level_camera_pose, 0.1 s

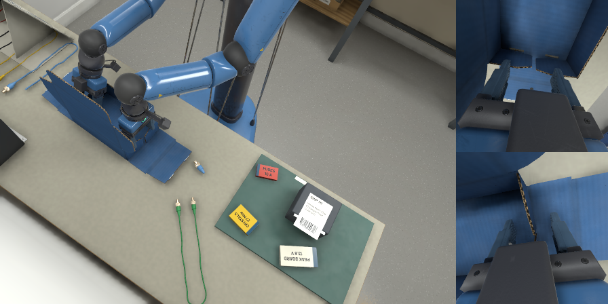R -342 912 581, -24 91 -35, -83 0 56, 60. L -150 857 456, 0 100 0, 56 0 83, 70. Base. Camera 1754, 12 89 43, 99 -13 0
R414728395476591465417500556060 L462714364500600500556500583070 B500500500

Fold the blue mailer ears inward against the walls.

R414728395477591465417500556052 L463716364500600500556500583070
